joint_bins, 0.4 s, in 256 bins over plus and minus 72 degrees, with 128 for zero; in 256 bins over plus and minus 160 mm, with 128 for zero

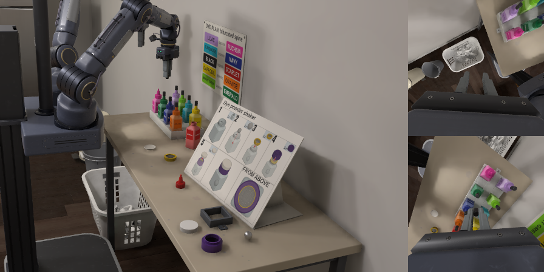R joints -32 52 10 68 -24 76 -78, 491 83 1077, 0 0 -100, 81 59 0, 12. L joints 24 18 14 77 -24 82 -39, 464 400 1151, 0 -1 -100, -50 -87 1, 30. Torso joints 583. Base. Camera -195 -1857 1582, 39 85 -36, 92 -39 6

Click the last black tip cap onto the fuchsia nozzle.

120 150 135 104 123 133 103 1 128 128 128 128 128 128 128 70 128 128 128 128
